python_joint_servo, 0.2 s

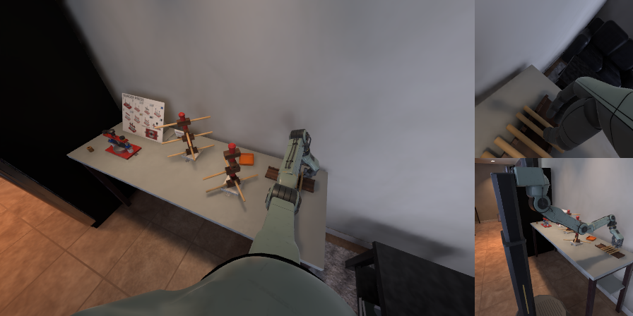R joints 0 51 51 -28 -99 81, 781 -89 86, -3 16 -99, 6 -99 -16, 18, tips 20 38 149, 30 74 150, 8 75 150, -13 49 80. Torso joints 596. Base. Head 23 46. Camera 105 31 798, 64 27 -72, 39 -92 0
arm.servo_j([0.007, 0.883, 0.887, -0.493, -1.726, 1.405])
arm.gripper.move(0.018)
arm.move_thumb(0.020, 0.038, 0.149)
arm.move_index(0.030, 0.074, 0.150)
arm.move_middle(0.008, 0.075, 0.150)
arm.move_ring(-0.013, 0.049, 0.080)
torso.move(0.596)
base.move(0.000, 0.000, 0.000)
head.move(0.401, 0.800)

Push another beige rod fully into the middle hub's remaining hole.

arm.servo_j([0.024, 0.886, 0.811, -0.511, -1.678, 1.486])
arm.gripper.move(0.017)
arm.move_middle(0.008, 0.075, 0.149)
arm.move_ring(-0.013, 0.048, 0.079)
